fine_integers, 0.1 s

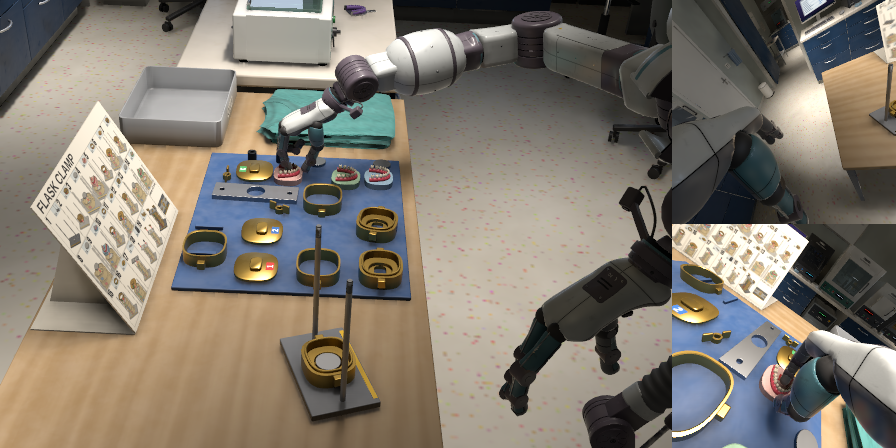R 812 -522 45, 7 0 -100, 100 2 7, 8, tips 21 38 153, 24 78 155, 8 55 93. L 475 491 322, 1 0 -100, -92 -39 -1, 119, tips 22 14 152, 30 -130 154, 6 -130 154. Base. Camera 792 1243 1019, -4 -84 -54, -100 2 4
81162,-52184,4524,21675,22016,814,785,2106,3802,15309,2376,7796,15494,842,5459,9316,47523,49141,32220,-26141,17367,-130,11900,2154,1368,15190,2990,-12964,15358,580,-13013,15448,0,0,0

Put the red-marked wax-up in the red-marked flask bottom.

81163,-52180,4367,21686,22020,794,544,2106,4102,15309,2374,7441,15493,841,5462,9330,47550,49138,32194,-26144,17368,-123,11900,2154,1367,15190,2990,-12964,15358,580,-13013,15448,14,-10,2
